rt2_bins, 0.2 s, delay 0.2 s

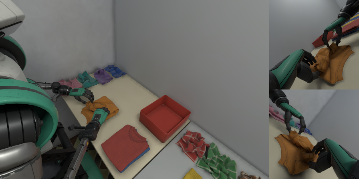R 339 -6 46, 43 35 -83, 64 53 55, 32, tips 15 23 124, 21 70 125, 4 70 125, -13 71 122, -28 72 109. L 335 152 51, 43 -37 -83, -62 55 -56, 31, tips 15 -24 124, 21 -70 125, 4 -70 125, -13 -70 122, -28 -73 110. Base. Camera 110 -499 707, 55 54 -63, 74 -67 8

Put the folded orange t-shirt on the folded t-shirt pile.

0 128 126 138 125 131 126 172 128 128 128 128 128 128 128 128 128 128 128 128 128 128 128 129 129 137 126 127 114 172 128 128 128 128 128 128 128 128 128 128 128 128 128 128 128 128 128 128
